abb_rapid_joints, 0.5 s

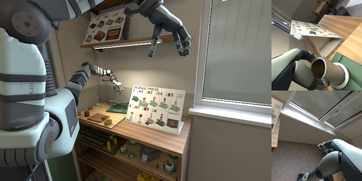R joints 170 11 34 62 73 -57 -52, 475 -207 511, 0 0 -100, 100 0 0, 81, tips 13 -10 103, 18 89 104, 3 90 105, -11 90 102. L joints 155 52 -52 58 -70 -60 -45, 383 577 190, 0 0 -100, -74 67 0, 48, tips 11 -9 104, 20 -70 105, 5 -69 105, -8 -36 46. Torso joints 663. Base. Camera 297 -560 507, 21 94 -26, 97 -23 -5
T_ROB_R: MoveAbsJ [169.7,10.8,34.4,61.9,72.9,-57.1,-51.5], vmax, fine, tool0;
T_ROB_R: g_MoveTo 80.6;
T_ROB_R: Set_thumb [12.5,-10.3,103.3];
T_ROB_R: Set_index [17.8,89.0,104.3];
T_ROB_R: Set_middle [3.3,89.6,105.3];
T_ROB_R: Set_ring [-10.6,89.9,102.2];
T_ROB_L: MoveAbsJ [154.9,52.0,-51.7,58.3,-70.4,-59.6,-44.9], vmax, fine, tool0;
T_ROB_L: g_MoveTo 47.8;
T_ROB_L: Set_thumb [10.5,-9.0,104.2];
T_ROB_L: Set_index [19.7,-69.7,105.1];
T_ROB_L: Set_middle [5.0,-69.1,105.1];
T_ROB_L: Set_ring [-8.2,-35.9,46.4];
Set_torso [662.7];
Set_base [0.0,0.0,0.0];

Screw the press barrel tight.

T_ROB_R: MoveAbsJ [169.8,10.9,34.4,62.0,73.0,-57.1,-51.5], vmax, fine, tool0;
T_ROB_L: MoveAbsJ [155.4,50.8,-53.9,60.1,-70.8,-57.7,-45.0], vmax, fine, tool0;
T_ROB_L: g_MoveTo 49.2;
T_ROB_L: Set_thumb [11.0,-8.1,104.1];
T_ROB_L: Set_index [20.2,-70.2,105.1];
T_ROB_L: Set_middle [5.0,-70.3,105.1];
T_ROB_L: Set_ring [-8.2,-36.0,46.3];
Set_base [0.0,-0.1,0.0];
